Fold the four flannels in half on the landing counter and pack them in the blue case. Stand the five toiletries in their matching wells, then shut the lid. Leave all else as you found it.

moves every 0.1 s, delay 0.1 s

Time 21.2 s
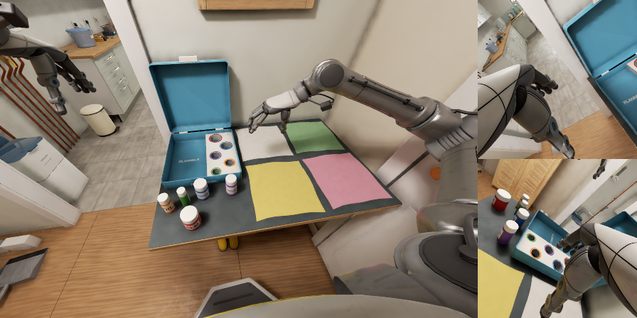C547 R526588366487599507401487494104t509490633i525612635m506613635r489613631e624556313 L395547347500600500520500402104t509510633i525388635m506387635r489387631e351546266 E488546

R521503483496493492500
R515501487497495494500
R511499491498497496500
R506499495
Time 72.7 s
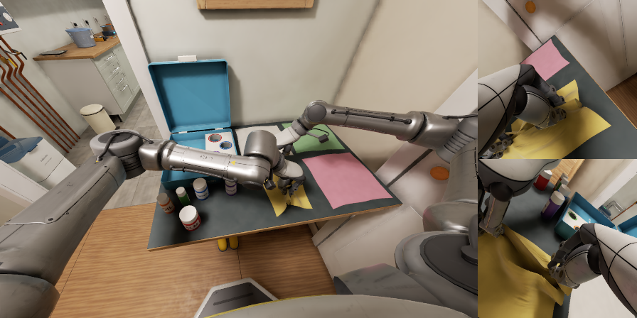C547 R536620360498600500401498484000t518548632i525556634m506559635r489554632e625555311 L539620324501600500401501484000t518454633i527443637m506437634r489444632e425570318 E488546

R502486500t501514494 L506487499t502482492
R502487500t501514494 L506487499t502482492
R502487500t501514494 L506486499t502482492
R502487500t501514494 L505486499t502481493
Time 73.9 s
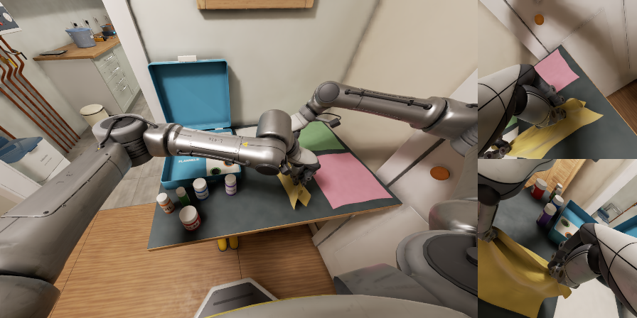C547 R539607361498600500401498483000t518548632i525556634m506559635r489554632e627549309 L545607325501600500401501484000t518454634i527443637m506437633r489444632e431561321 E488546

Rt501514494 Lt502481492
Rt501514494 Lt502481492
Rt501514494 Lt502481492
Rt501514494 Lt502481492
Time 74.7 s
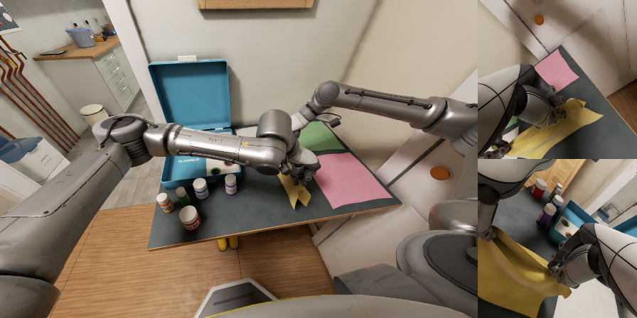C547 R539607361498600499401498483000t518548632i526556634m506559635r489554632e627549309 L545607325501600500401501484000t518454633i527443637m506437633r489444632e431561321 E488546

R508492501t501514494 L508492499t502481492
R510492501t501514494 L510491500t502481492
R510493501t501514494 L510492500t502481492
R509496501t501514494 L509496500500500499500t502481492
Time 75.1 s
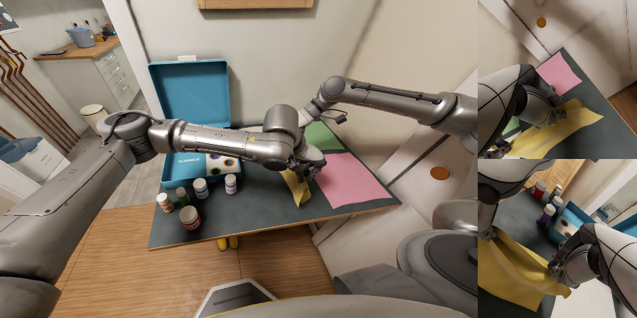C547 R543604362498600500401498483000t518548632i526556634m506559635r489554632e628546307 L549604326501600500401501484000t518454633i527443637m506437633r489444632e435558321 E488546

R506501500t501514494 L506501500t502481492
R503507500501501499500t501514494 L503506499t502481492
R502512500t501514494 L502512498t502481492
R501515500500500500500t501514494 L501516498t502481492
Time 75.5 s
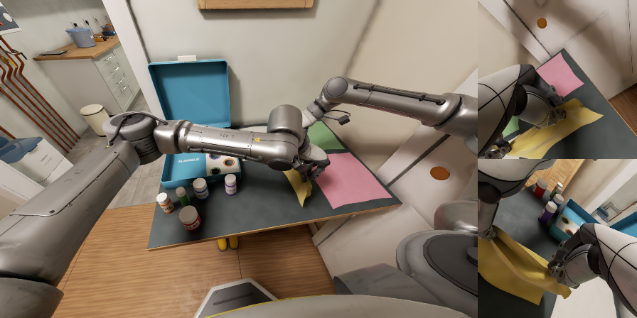C547 R546606363499600500401499484000t518548632i526556634m506559635r489554632e629546306 L552606326501600500401501484000t518454633i527443637m506437633r489444632e437559321 E488546

R501516500t501514494 L501517499t502481492
R499514499t501514494 L499515499t502481492
R495512498t501514494 L495512497t502481492
R490510497t501514494 L491509496t502481492
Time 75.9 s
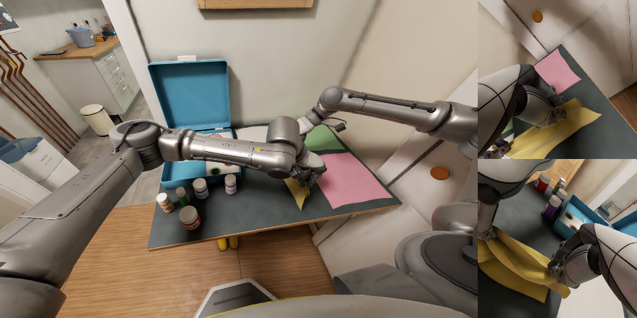C547 R546613363498600500401498484000t518548632i526556634m506559635r489554632e629549306 L552613326501600500401501484000t518454633i527443637m506437633r489444632e438564320 E488546

R486508497t501514494 L487508496t502481492
R485507497t501514494 L484508496t502481492
R485506497t501514494 L485507496t502481492e487502499
R486505497t501514494 L486507496t502481492
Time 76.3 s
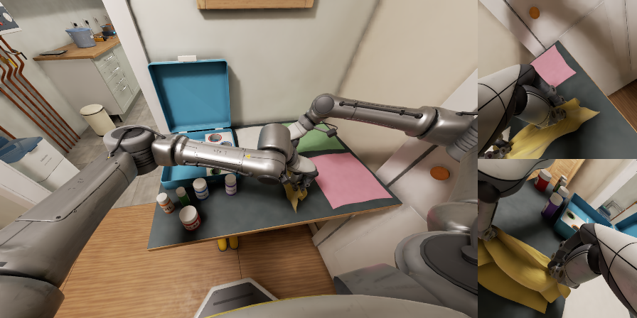C547 R540617362499600500401498484000t518548632i526556634m506559635r489554632e627552309 L546617325502600500401502484000t518454633i527443637m506437633r489444632e433567320 E488546

R486505496t501514494 L486506495t502481492
R486505496t501514494 L486505496t502481492
R487504497t501514494e494503507 L487503496t502481492
R489503498t501514494 L489503497t502481492
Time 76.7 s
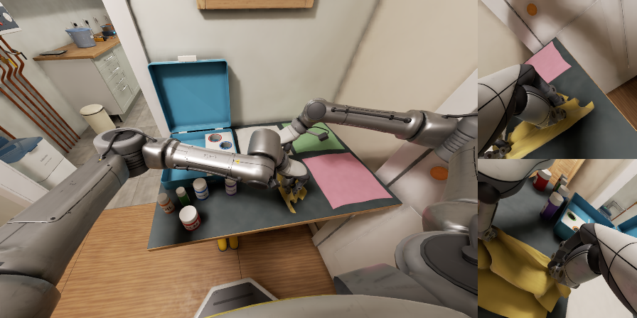C547 R535620361499600500401499484000t518549632i526556634m506559635r489554632e625555311 L541619324502600500401502484000t518454633i527443637m506437633r489444632e427569319 E488546

R492501498t501514494 L492502497t502481492
R494500498t501514494 L495500498t502481492
Rt501514494 L497500498t502481492
Rt501514494 Lt502481492
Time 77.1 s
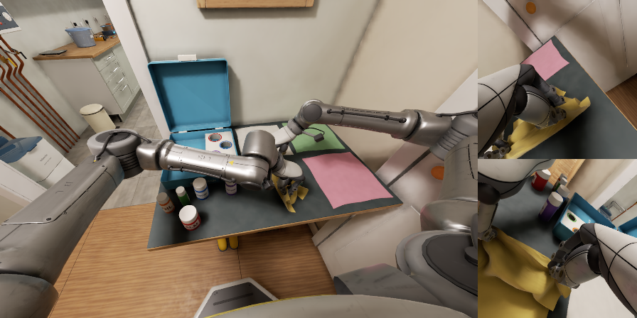C547 R531620360498600500401498484000t518549632i526556634m506559635r489554632e623555313 L538620324502600500401502484000t518454633i527443637m506437633r489444632e424569318 E488546

Rt501514494 Lt502481492
Rt501514494 Lt502481492
Rt501514494 Lt502481492
R499499499t501514494 Lt502481492
R497499499t501514494 L497499498t502481492
R495500499t501514494 L495500497t502481492
R492501498t501514494 L492501497t502481492
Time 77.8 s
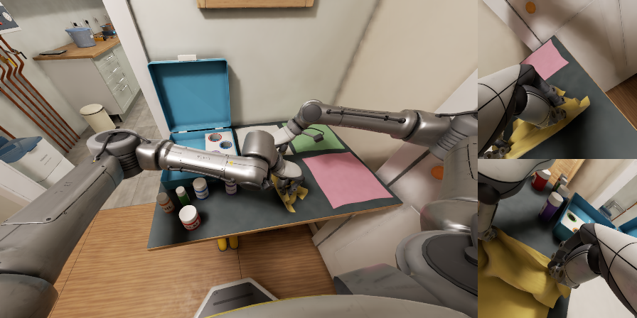C547 R531620360498600500401498484000t518549632i526556634m506559635r489554632e623555313 L537620324501600500401501484000t518454633i527443637m506437633r489444632e423569318 E488546

R490501497t501514494 L490501496t502481492
R488502497t501514494 L489502496t502481492
R487503498t501514494 L488503496t502481492
R488504498t501514494 L488504496t502481492
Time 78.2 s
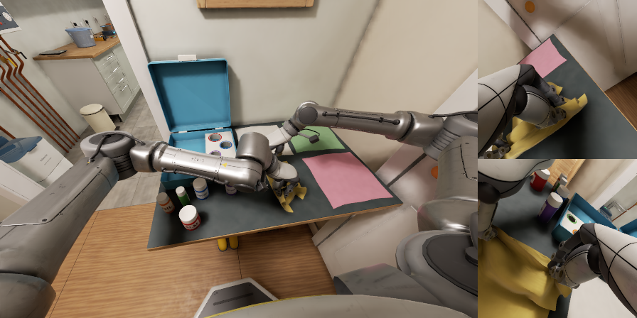C547 R527621359499600500401499483000t518549632i526556634m506559635r489554632e621556315 L533621323501600500401501484000t518454633i527443637m506437633r489444632e419570317 E488546

R488504498t501514494 L488504496t502481492
R488504497t501514494 L488505496t502481492
R488505497t501514494 L488505496t502481492
R489505497t501514494 L488506496t502481492
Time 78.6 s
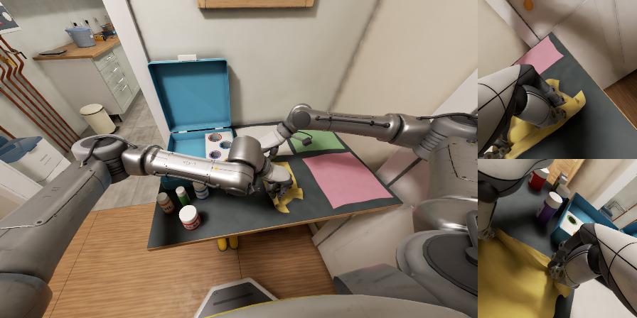C547 R522623359498600500401498483000t518549632i526556634m506559635r489554632e618559317 L528623322502600500401502484000t518454633i527443637m506437633r489444632e414572316 E488546

R489506498t501514494 L489506496t502481492
R490506498t501514494 L491505497500500501500t502481492
R492505498t501514494 L492505497t502481492
R494503499t501514494 L494504497t502481492
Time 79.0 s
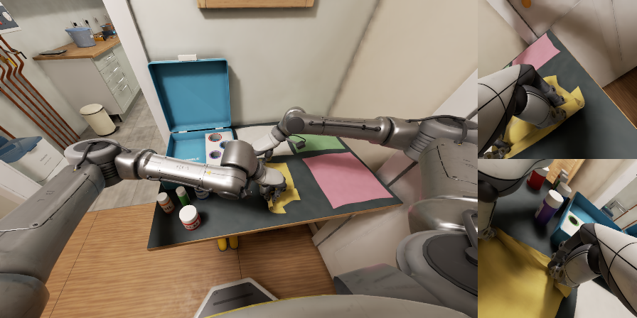C547 R518626358499600500401499484000t518549632i526556634m506559635r489554632e616561320 L524626321501600500401501483000t518454633i527443637m506437633r489444632e411573314 E488546

R496501499t501514494 L496502498t502481492
R498500499t501514494 L498501498t502481492
Rt501514494 Lt502481492
Rt501514494 Lt502481492
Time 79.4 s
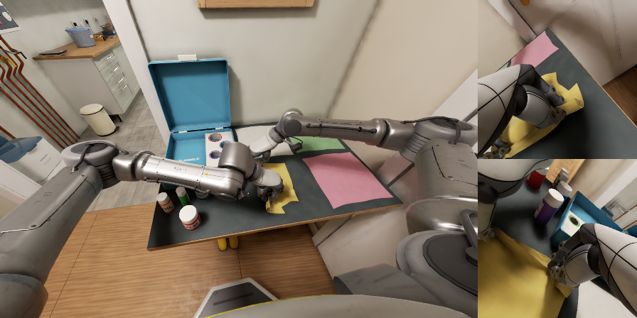C547 R516627358498600500401498483000t518549632i526556634m506559635r489554632e615562320 L522627321501600500401501483000t518454633i527443637m506437633r489444632e409574314 E488546

Rt501514494 Lt502481492
Rt501514494 Lt502481492
Rt501514494 Lt502481492
Rt501514494 Lt502481492
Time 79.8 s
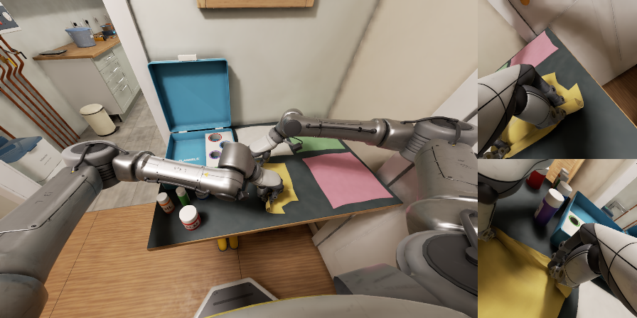C547 R516627358498600500401498483000t518549632i526556634m506559635r489554632e615562320 L522627321501600500401501483000t518454633i527443637m506437633r489444632e409574314 E488546

R501497500t501514494 L500497498t502481492
R502494500t501514494 L501494498t502481492
R504490500t501514494 L503490499t502481492
R506485500t501514494 L506486499t502481492
R507481501t501514494 L508481499t502481492
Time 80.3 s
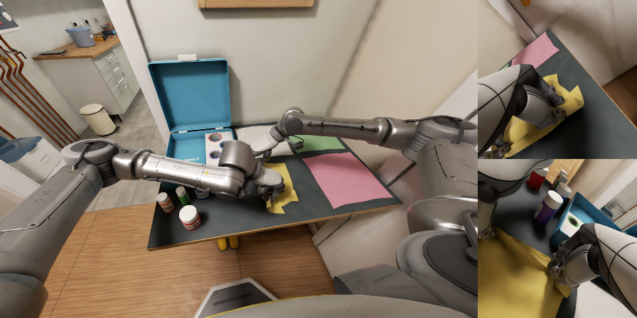C547 R517625358498600500401498484000t518549632i526556634m506559635r489554632e616561320 L523625321501600500401501483000t518454633i527443637m506437633r489444632e410573314 E488546

R509479501t501514494e503487498 L509479499t502481492
R510477502t501514494e506485496 L510478499t502481492
R511477502t501514494e505487496 L511477500t502481492
R512478502t501514494e506489495 L512478500t502481492
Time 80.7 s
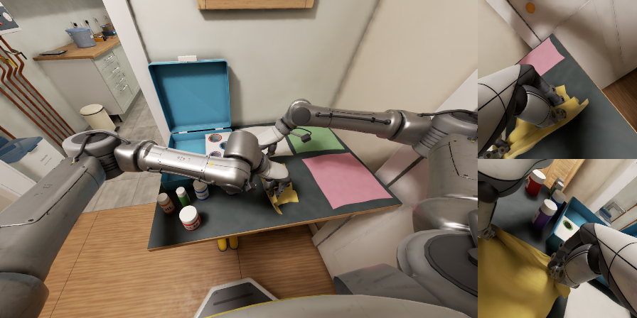C547 R521617359498600500401498484000t518549632i526557635m506559635r489554632e618556318 L527617322501600500401501483000t518454633i527443637m506437633r489444632e413567317 E488546

R512478502t501514494e505488496 L512478500t502481492
R512479502t501514494 L512479500500500499500t502481492
R513478502t501514494m500493497 L513479500t502481492
R514478502t501514494 L514478500t502481492
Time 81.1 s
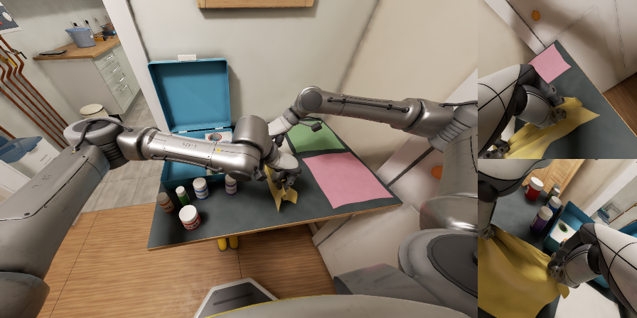C547 R526608360498600500401498484000t518549632i526557635m506559635r489554632e621550315 L532608322501600500401501483000t518454633i527443637m506437633r489444632e418560319 E488546

R514479501t501514494 L515480500t502481492
R514480502t501514494 L515480500t502481492
R515480503t501514494 L515480501t502481492
R516480503t501514494 L515480501t502481492
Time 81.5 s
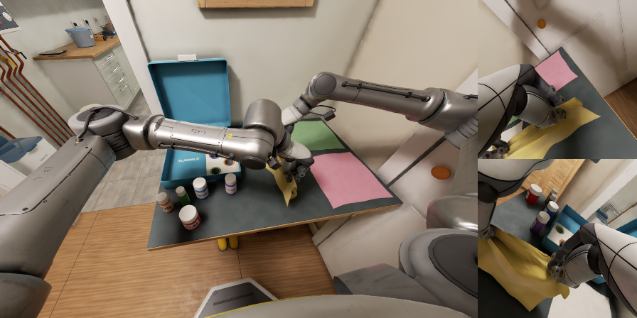C547 R533599361498600500401498483000t518549632i526557635m506559635r489554632e624545312 L539599323501600500401501483000t518454633i527443637m506437633r489444632e425554321 E488546

R516481502t501514494 L517481501t502481492e519483503
R516482502t501514494 L516482501t502481492
R514484502t501514494 L515484500t502481492
R511487501t501514494r500499500 L512487500t502481492
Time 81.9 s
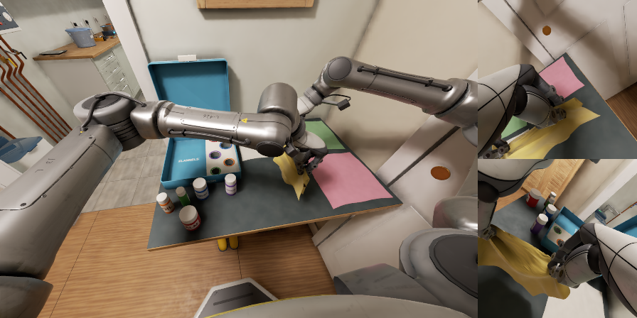C547 R540592362498600500401498484000t518549632i526557635m506559635r489554632e627542308 L546592325501600500401501483000t518454633i527443637m506437633r489444632e432548321 E488546

R508490501t501514494 L508490500t502481492
R505494501t501514494 L505494499t502481492
R502496500t501514494 L502496498t502481492
Rt501514494 Lt502481492
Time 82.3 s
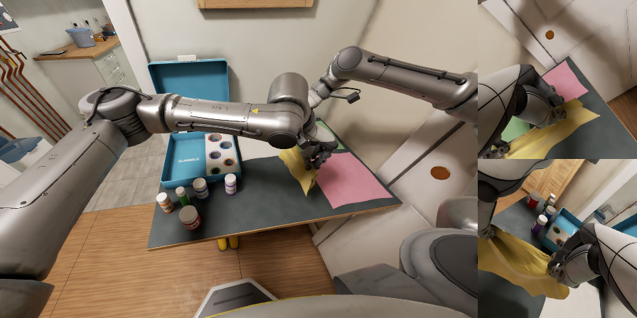C547 R544588363498600500401498484000t518549632i526557635m506559635r489553632e628540306 L550588325501600500401501483000t518454633i527443637m506437633r489444632e436545321 E488546

Rt501514494 Lt502481492
Rt501514494 Lt502481492
Rt501514494 Lt502481492
Rt501514494 Lt502481492
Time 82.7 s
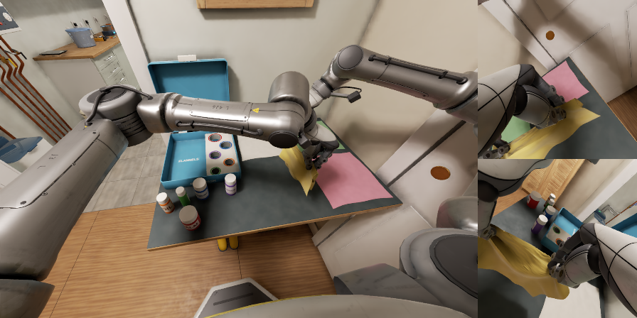C547 R544588363498600500401498483000t518549632i526557635m506559635r489553632e628540306 L550588325501600500401501483000t518454633i527443637m506437633r489444632e436545321 E488546

Rt501514494 Lt502481492
Rt501514494 Lt502481492
Rt501514494 Lt502481492
R499499499t501514494 Lt502481492
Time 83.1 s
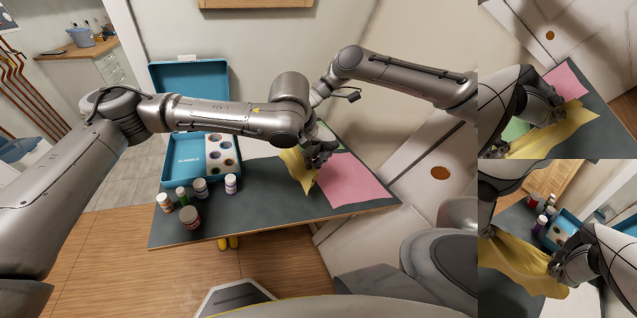C547 R544588363498600500401498483000t518549632i526557635m506559636r489553632e628540306 L550588325501600500401501483000t518454633i527443637m506437633r489444632e436545321 E488546

R498501499t501514494 L499501498t502481492
R497503499t501514494 L498503497t502481492
R496506499t501514494 L496506497t502481492
R494509498t501514494 L494509497t502481492
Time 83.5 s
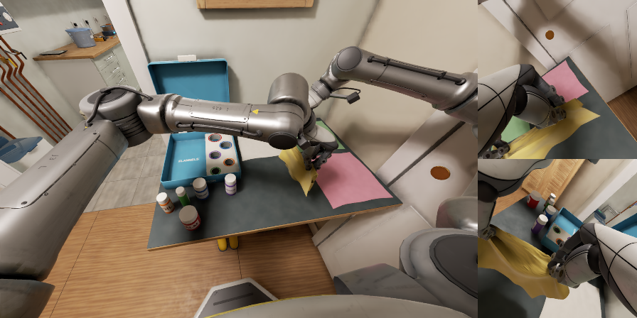C547 R543589363498600500401498484000t518549632i526557635m506559636r489553632e628540307 L549589325501600500401501483000t518454633i527443637m506437633r489444632e435546321 E488546

R492511498t501514494 L493511496t502481492
R491512498t501514494 L492513496t502481492
R491513498t501514494 L491513496t502481492
R490512498t501514494 L491512496t502481492
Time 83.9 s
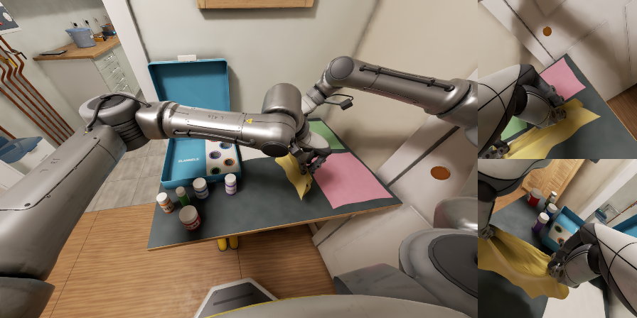C547 R541594362498600500401498484000t518549632i526557635m506559636r489553632e627543308 L547594325501600500401501483000t518454633i527443637m506437633r489444632e433549321 E488546

R489511498t501514494 L490512496t502481492
R488511497t501514494e494504508 L489511496t502481492
R488510497t501514494 L488511496t502481492
R487510497t501514494 L488510496t502481492
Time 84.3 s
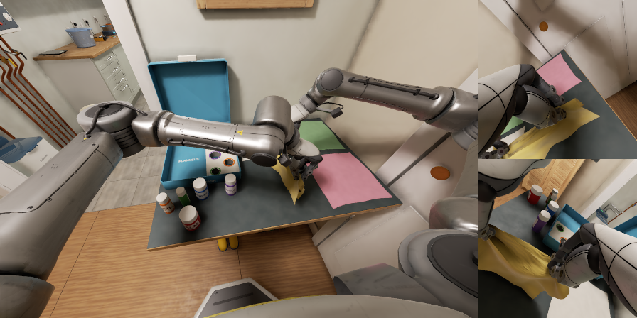C547 R536600361499600499401499483000t518549632i526557635m506559636r489553632e625546310 L543600324501600500401501483000t518454633i527443637m506437633r489444632e428554321 E488546

R487511497t501514494 L487511495t502481492
R487509497t501514494 L487509496t502481492
R486509497t501514494 L486509495t502481492
R486509497t501514494 L486509495t502481492
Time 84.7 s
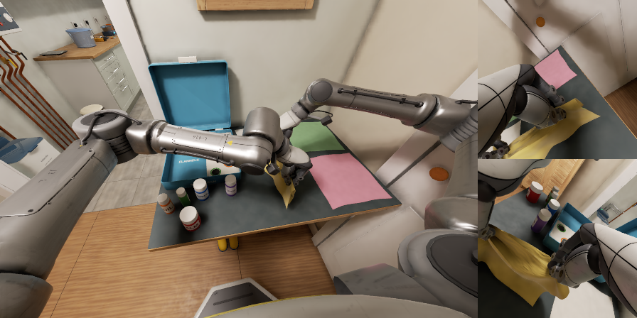C547 R531605360499600500401499483000t518549632i526557635m506559636r489553632e623549313 L537605323502600500401501483000t518454633i527443637m506437633r489444632e423558320 E488546

R486508497t501514494 L486509496t502481492
R486508497t501514494 L486508495500500501500t502481492
R486508497t501514494 L486508496t502481492
R485507497t501514494 L486508496t502481492
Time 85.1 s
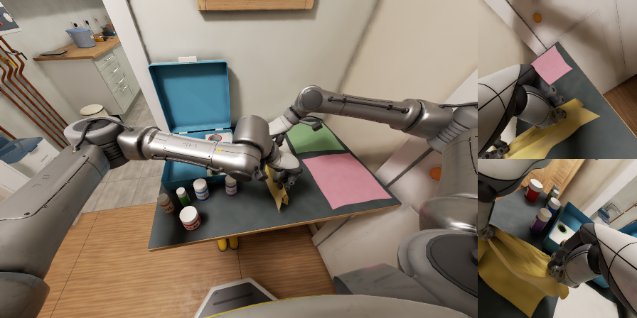C547 R525609359499600500401499483000t518549632i526557635m506559636r489553632e621552316 L531609322501600500401501483000t518454633i527443637m506437633r489444632e418561319 E488546

R485507497t501514494 L485507495t502481492
R485507497t501514494 L485507495t502481492
R486506497t501514494 L486506495t502481492
R488504498t501514494 L488505496t502481492
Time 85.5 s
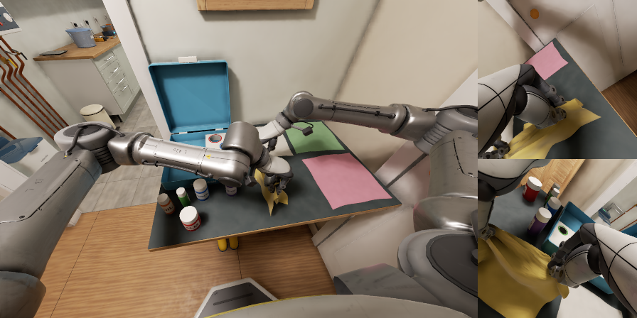C547 R519613358499600500401499483000t518549632i526557635m506559636r489553632e617555319 L525613321501600500401501483000t518454633i527443637m506437633r489444632e412564317 E488546

R490503498t501514494 L490504496t502481492
R493502498t501514494 L493502497t502481492
R495501499t501514494 L496501498t502481492
Rt501514494 Lt502481492
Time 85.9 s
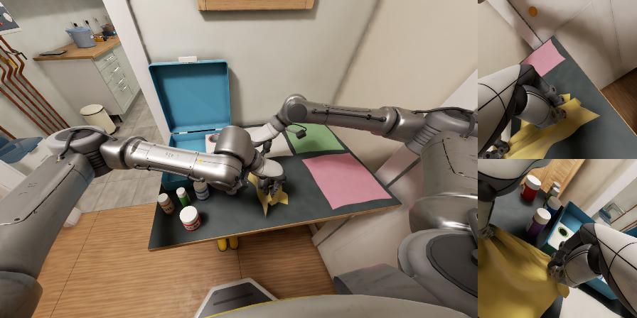C547 R515615358499600500401499483000t518549632i526557635m506559636r489553632e615557321 L521615320501600500401501483000t518454633i527443637m506437633r489444632e408565315 E488546

Rt501514494 Lt502481492
Rt501514494 Lt502481492
Rt501514494 Lt502481492
Rt501514494 Lt502481492
Rt501514494 Lt502481492
Rt501514494 Lt502481492
R500501499t501514494 L500501498t502481492
R500503499t501514494 L500504498t502481492
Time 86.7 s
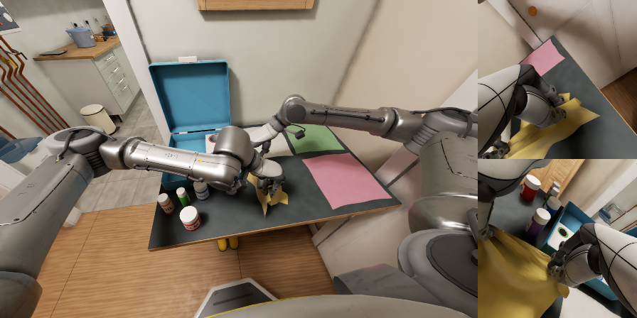C547 R515615358498600500401498484000t518549632i526557635m506559636r489553632e615557321 L521615320501600500401501483000t518454633i527443637m506437633r489444632e407565315 E488546

R501506499t501514494 L500507498t502481492
R501508499t501514494e499502501 L500509499t502481492
R502509499t501514494 L501510499t502481492
R503509499t501514494 L503509499t502481492
